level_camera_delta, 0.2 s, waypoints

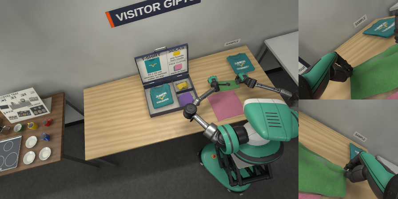R 590 1425 895, -12 97 23, 0 -23 97, 0, tips 14 36 125, 22 52 126, 2 50 126, -12 47 121, -28 49 110. L 387 1423 887, 13 96 23, 1 23 -97, 0, tips 16 -40 124, 23 -52 126, 4 -52 125, -13 -47 122, -28 -49 109. Base. Camera 2270, -14 87 47, 99 16 0

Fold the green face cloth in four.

R500504497504500500499t505534484i497480491m503490494r500500500l500500500 L500504497504500500500t503469485i496520491m501506496r500500500l500500500 B500500500
